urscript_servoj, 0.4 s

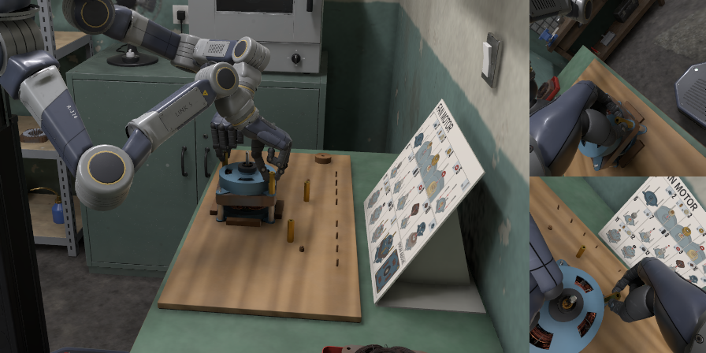R joints 25 51 -67 94 26 -81 38, 546 -54 125, 0 0 -100, 98 22 0, 0, tips 15 37 124, 17 59 125, 7 45 63, -10 43 56, -22 42 51. L joints 36 64 -79 87 95 -80 -61, 430 51 125, 0 0 -100, 29 96 0, 1, tips 16 -35 124, 16 -57 124, 6 -45 62, -10 -43 56, -22 -42 50. Torso joints 644. Base. Camera 635 -1278 643, -8 92 -39, 100 9 2
servoj([0.4382, 0.8870, -1.1679, 1.6326, 0.4567, -1.4089, 0.6605]) # right
rq_move(255) # right
set_thumb([0.015, 0.037, 0.124]) # right
set_index([0.017, 0.059, 0.125]) # right
set_middle([0.007, 0.045, 0.063]) # right
set_ring([-0.010, 0.043, 0.056]) # right
set_little([-0.022, 0.042, 0.051]) # right
servoj([0.6241, 1.1229, -1.3848, 1.5231, 1.6651, -1.3895, -1.0587]) # left
rq_move(253) # left
set_thumb([0.016, -0.035, 0.124]) # left
set_index([0.016, -0.057, 0.124]) # left
set_middle([0.006, -0.045, 0.062]) # left
set_ring([-0.010, -0.043, 0.056]) # left
set_little([-0.022, -0.042, 0.050]) # left
set_torso([0.644])
set_base([0.000, 0.000, 0.0000])

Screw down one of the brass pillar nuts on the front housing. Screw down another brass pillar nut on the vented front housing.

servoj([0.4589, 0.8895, -1.1694, 1.6284, 0.5060, -1.3733, 0.5770]) # right
rq_move(242) # right
set_thumb([0.015, 0.034, 0.124]) # right
set_index([0.016, 0.062, 0.125]) # right
set_middle([0.007, 0.045, 0.062]) # right
set_ring([-0.010, 0.042, 0.056]) # right
set_little([-0.021, 0.041, 0.051]) # right
servoj([0.6471, 1.1119, -1.3891, 1.5536, 1.6359, -1.3591, -0.9908]) # left
rq_move(242) # left
set_thumb([0.016, -0.033, 0.124]) # left
set_index([0.016, -0.059, 0.125]) # left
set_ring([-0.010, -0.042, 0.056]) # left
